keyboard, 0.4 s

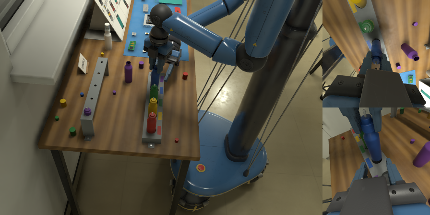R 59 823 921, -33 50 -80, -92 0 38, 50. L 40 741 878, 0 100 0, -85 0 53, 24. Base. Camera 891, 6 74 67, 100 -8 0

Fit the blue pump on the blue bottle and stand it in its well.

R> a10 f2 s24 L> f19 w1 x24
